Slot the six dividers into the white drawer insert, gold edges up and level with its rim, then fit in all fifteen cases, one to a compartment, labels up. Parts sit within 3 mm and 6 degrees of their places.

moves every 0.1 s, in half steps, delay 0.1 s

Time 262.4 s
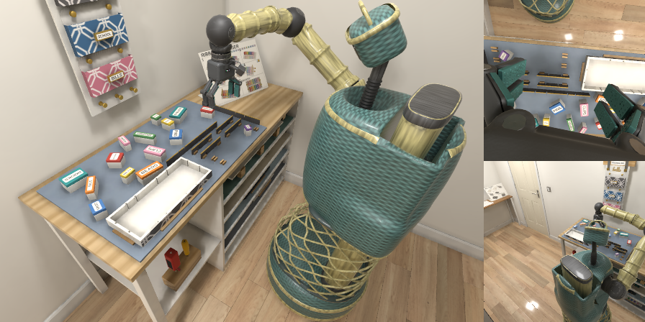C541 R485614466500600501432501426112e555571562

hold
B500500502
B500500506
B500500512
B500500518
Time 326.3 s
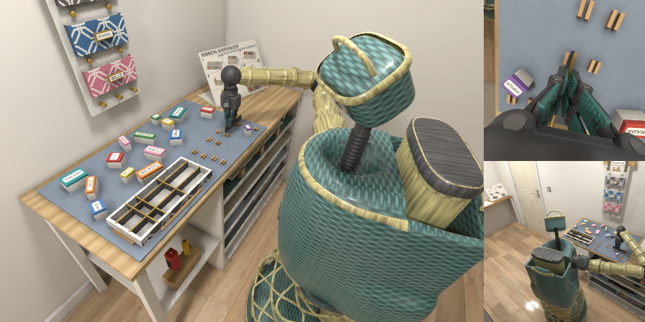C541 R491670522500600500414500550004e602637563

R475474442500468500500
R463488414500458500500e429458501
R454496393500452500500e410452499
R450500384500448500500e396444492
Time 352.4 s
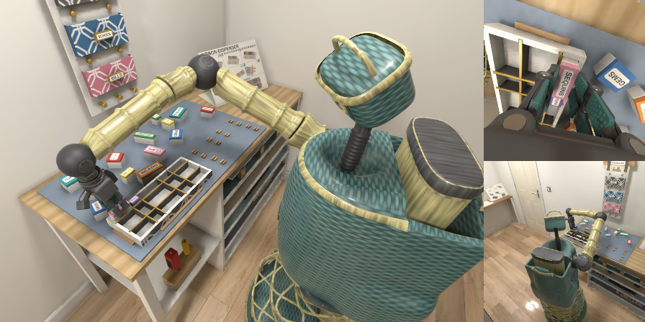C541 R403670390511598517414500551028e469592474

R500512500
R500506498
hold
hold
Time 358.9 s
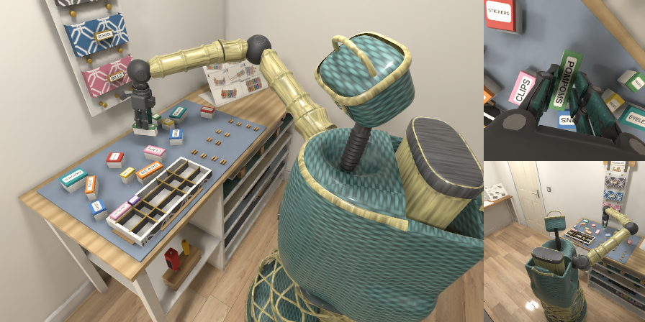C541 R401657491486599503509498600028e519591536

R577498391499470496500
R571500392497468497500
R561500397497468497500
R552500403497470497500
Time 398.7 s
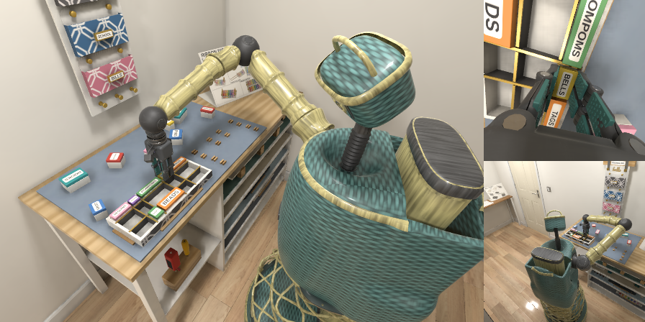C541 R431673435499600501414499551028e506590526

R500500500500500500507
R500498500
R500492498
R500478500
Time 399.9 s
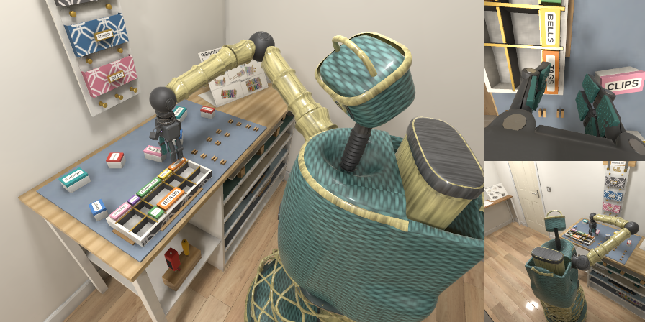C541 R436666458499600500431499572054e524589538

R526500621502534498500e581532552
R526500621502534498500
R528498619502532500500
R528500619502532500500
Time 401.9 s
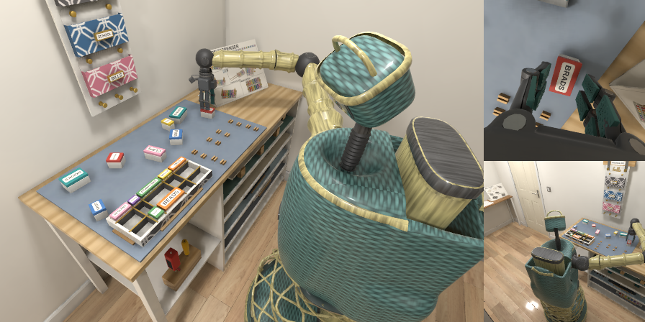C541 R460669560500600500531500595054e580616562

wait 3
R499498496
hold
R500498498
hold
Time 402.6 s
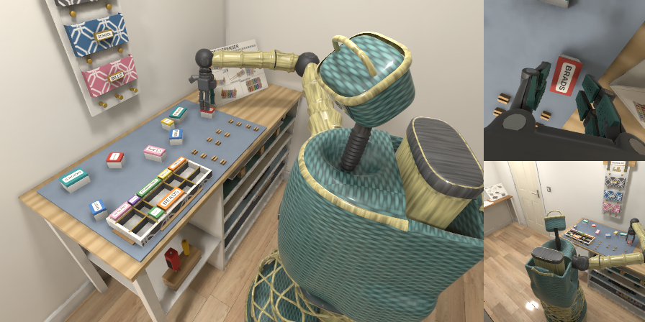C541 R460669560500600500531500595054e580616562

R500500500
R500508500
R500518500
R500522500
R500520500
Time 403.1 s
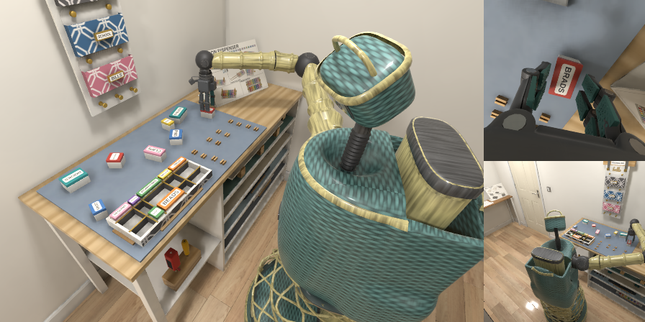C541 R460671560500600500531500595054e580616562

R500514500
R500506498
hold
hold
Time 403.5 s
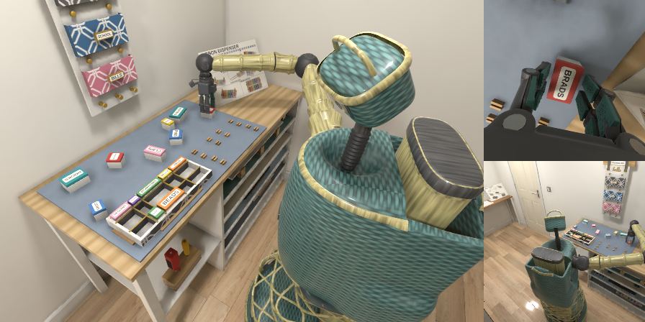C541 R460674560500600500531500595054e580617562

R500500500500500500484
hold
hold
hold
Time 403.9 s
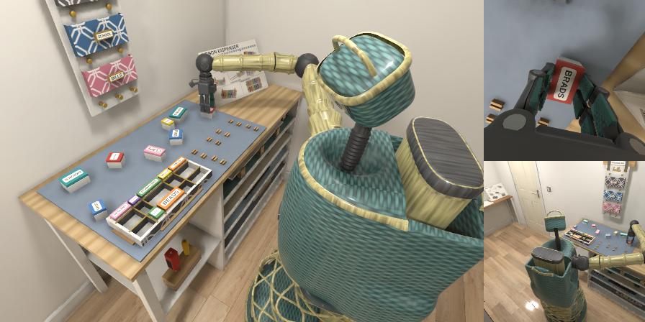C541 R460674560500600500531500595041e580617562

hold
R500500498500500500495
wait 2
R500476498
R500452498
R501430494500498500500
R499424484502496500500
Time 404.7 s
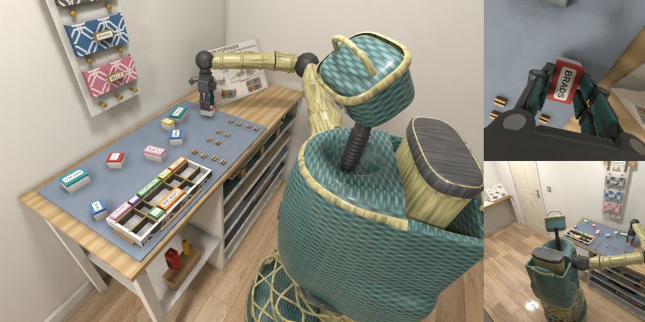C541 R460669561500600500531500595042e580616562

R493442459502490500500e487482495
R487468429500484498500
R481488402500478498500
R478496380500476500500
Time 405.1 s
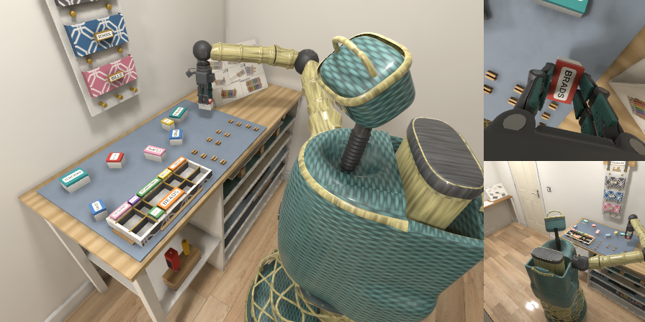C541 R458657552500600501524499597042e578612561

R477498368498474500500
R477498366498474500500
R478500370498474500500e445468483
R478498370498474500500e440468480
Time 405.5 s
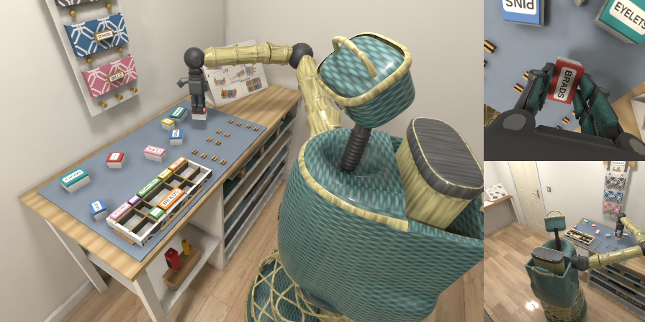C541 R453657524500600501505499600042e568604558

R475500368498474500500e433462474
R477500366498474500500e428460469
R477498368498474500500e425462465
R477498368498474500500e422464460
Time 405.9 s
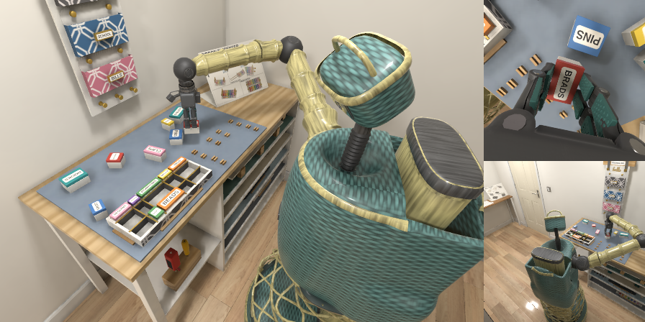C541 R448657496500600501485499599042e553595552

R475500368498474500500
R475500368498474500500
R475498368498474500500
R477498368498474500500
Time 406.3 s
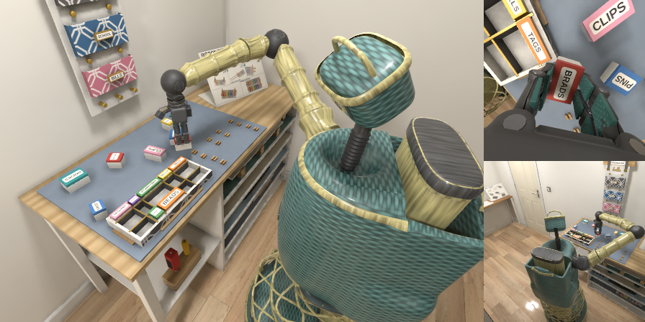C541 R443657470501600501468499595042e535586542

R475498368498474500500e412478435
R475500368498474500500
R475500368498474500500
R477498368498474500500
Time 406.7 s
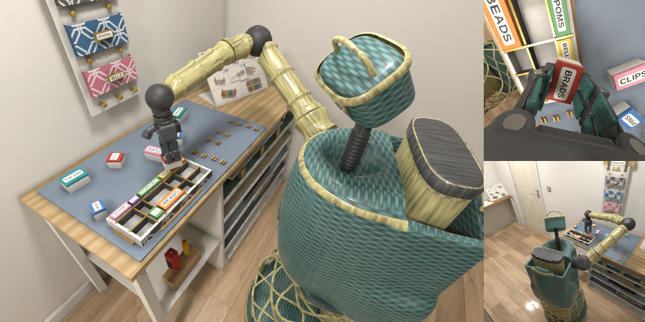C541 R437657438501600501448499585042e515580527

R475498368498474500500
R476500370498474500500
R476500370498474500500e423502410
R477500374498474502500
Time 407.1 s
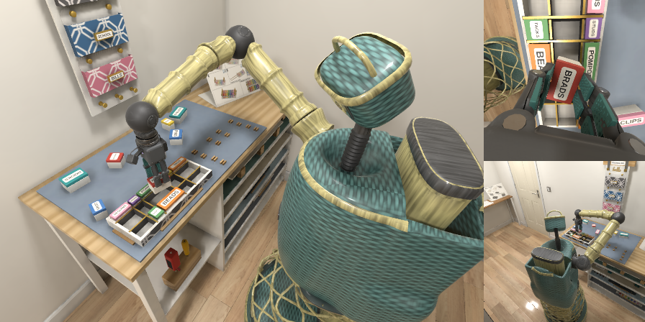C541 R433657413501600501434500575042e497576507

R480504388498474502500
R481510404498474500500
R484516428498478500500
R489518449498484500500
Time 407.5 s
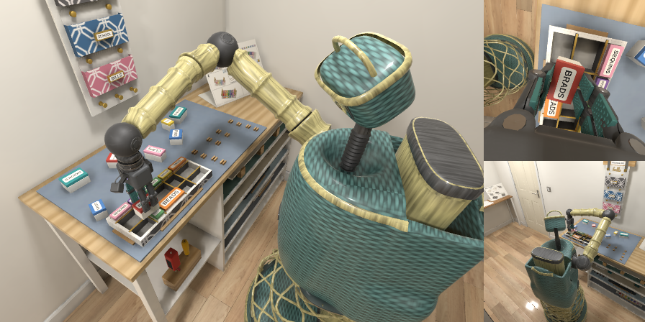C541 R428658387501600502420500560042e483578488

R496510470498490502500
R499502486
hold
R498500500
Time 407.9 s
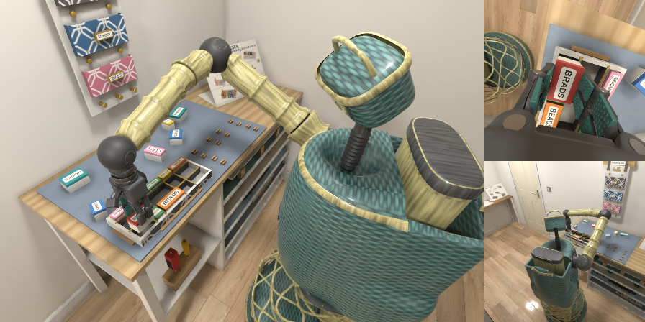C541 R426661377500600501414499551042e479580482

hold
hold
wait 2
R500500502
hold
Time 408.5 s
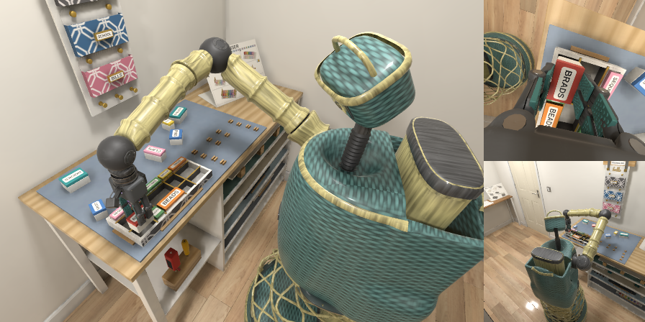C541 R426661377500600501414499551042e479580482

hold
hold
R500504498
R500506498
R500504498
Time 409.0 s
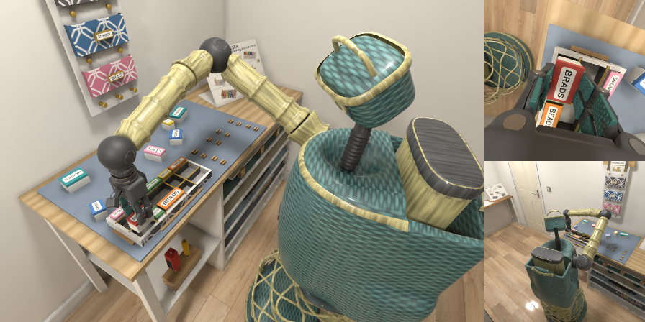C541 R426661377500600501414499551042e479580482

R500502498
R500506498
R500512500
R500520500
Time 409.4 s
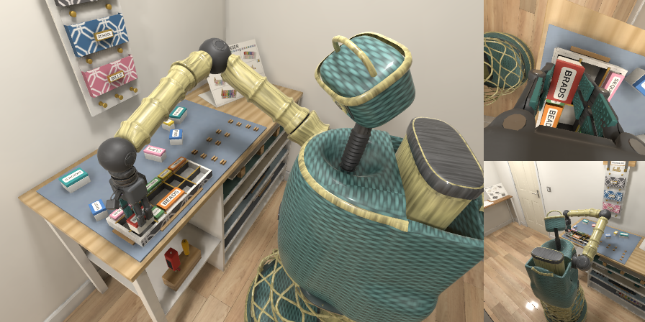C541 R426662377500600501414499551042e478580482

R500524500
R500526500
R500526500500500500504
R502524500
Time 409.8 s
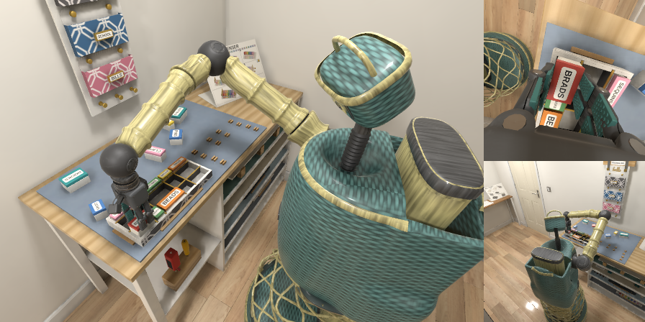C541 R425668377500600501414499551042e477583482

R502524500
R500520498
R500512498
R500504500
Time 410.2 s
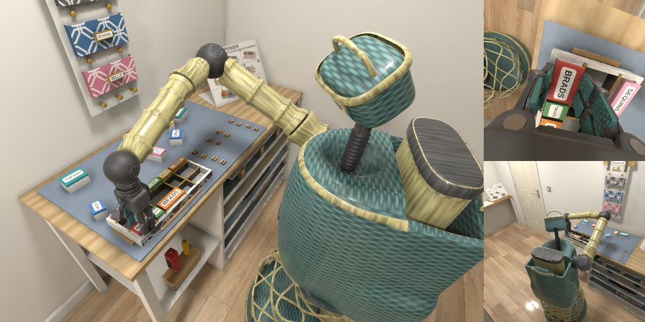C541 R426673377500600501414500551042e476585482

R500502500
hold
hold
R500502498500500500510
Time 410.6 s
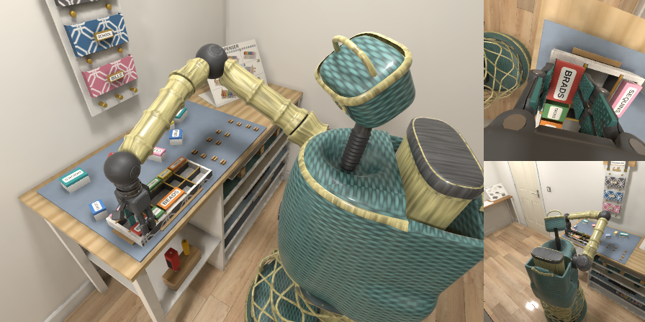C541 R426673377500600501414499551042e476585482

R500500498500500500507
R500498500
R500492500
R500476502
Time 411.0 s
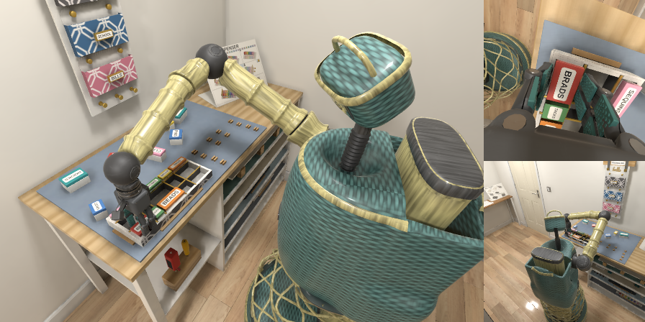C541 R426673377500600501414499551049e476585482

R500464508500500500540
R496468529500498500540
R490480557500498500540
R485492591500496500523
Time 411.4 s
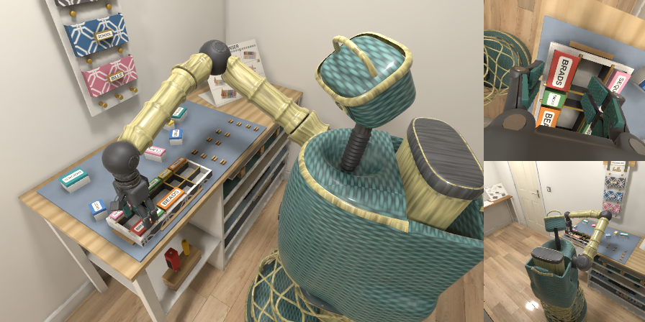C541 R425667380500600501414499551072e478583485

R482498614500494500500
R482500625500492500500
R481500629502492500500
R481500631502490498500
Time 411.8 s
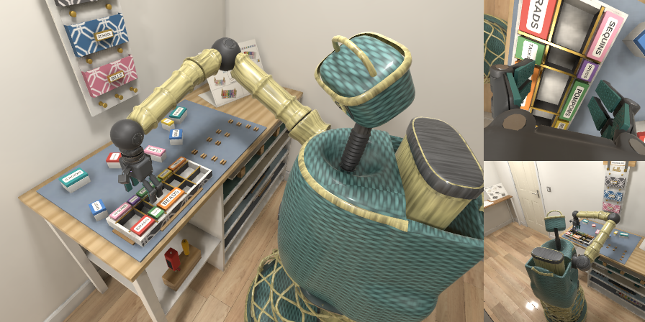C541 R421666407499600500411499546095e487585502

R481500629500490500500
R479502629500490500500e551530575
R479500631502490500500e549532567
R481500627502492500500
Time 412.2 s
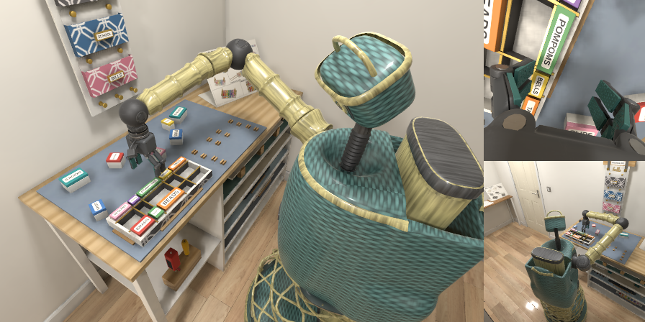C541 R417666436500600500408500539095e499591520

R482500623502492500500
R483508608502494500500
R485516591502496500500
R489520570502496500500
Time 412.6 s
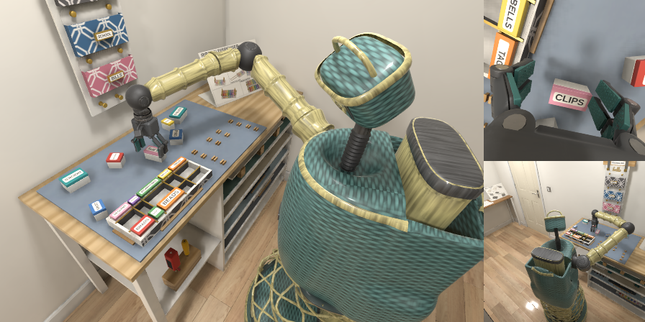C541 R413668462501600500406501534095e509597532

R491518551502496502500
R496512528
R498504511
hold
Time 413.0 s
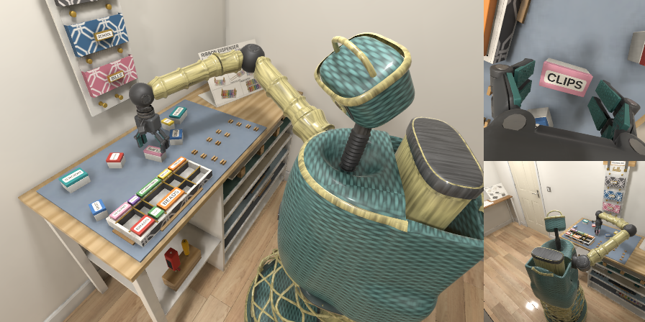C541 R412671472500600500405500532095e513601536

R500498498500500500500
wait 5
R500500498
hold
hold
hold
R500508498
